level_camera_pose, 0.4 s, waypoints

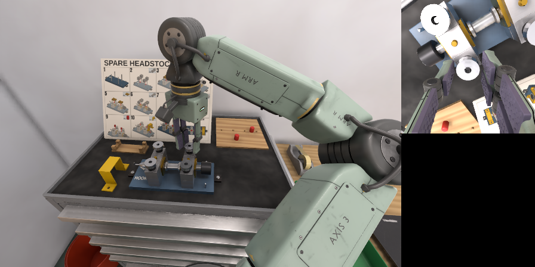R -32 280 321, 0 100 0, -82 0 57, 35. Base. Camera 1348, 0 61 80, 100 0 0
R492570330500600500418500557035 B500500500

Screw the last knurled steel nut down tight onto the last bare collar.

R492570330501600500413500549018
